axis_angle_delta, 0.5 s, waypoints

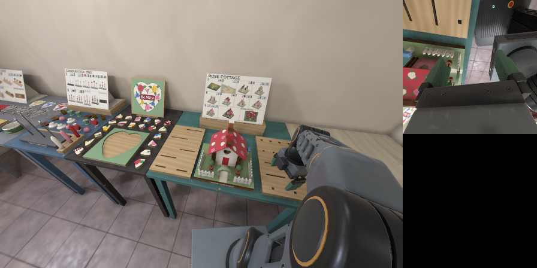R 296 -162 172, 0 0 -100, -100 -8 0, 94. Base. Camera 24 163 630, 75 -3 -66, -4 -100 0

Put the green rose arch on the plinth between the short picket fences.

done
